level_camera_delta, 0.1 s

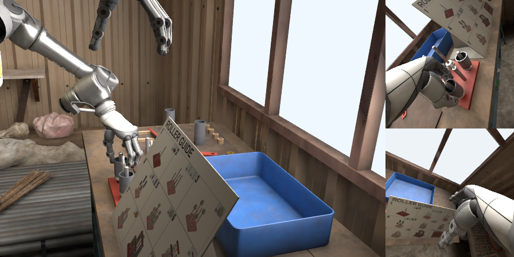R -110 99 717, 0 100 0, 100 0 -8, 104, tips 9 -10 133, 25 112 135, 7 113 135, -11 113 131. L -192 488 1065, 1 100 -1, -90 1 44, 50, tips 13 -18 134, 26 -83 136, 7 -83 135, -11 -45 66. Base. Camera 569, 1 33 94, 100 -4 0

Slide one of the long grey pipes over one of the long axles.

R500500500 L500497500500500500501t500499500i500500500m500500500r500502505 B500500500
